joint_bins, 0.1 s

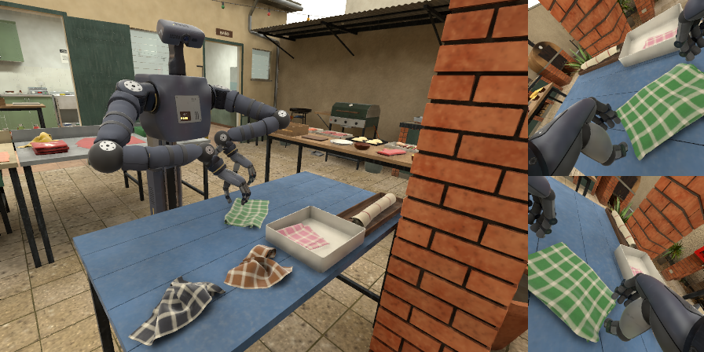R joints 55 40 -85 119 30 -58 47, 445 -39 100, 4 2 -100, 76 65 5, 36, tips 15 22 124, 21 72 125, 4 72 125, -12 72 122, -27 74 109. L joints 74 29 -122 139 30 -109 146, 323 138 99, 2 1 -100, -88 -48 -2, 35, tips 15 -22 124, 21 -72 126, 4 -72 125, -13 -73 121, -28 -75 109. Torso joints 763. Base. Camera 1105 -740 529, -57 75 -32, 79 62 4

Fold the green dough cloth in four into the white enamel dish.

131 125 129 124 134 126 125 94 128 128 128 128 128 128 128 128 128 128 128 128 128 128 128 132 134 130 128 131 134 123 95 128 128 128 128 128 128 128 128 128 128 128 128 128 128 128 128 128 128 128
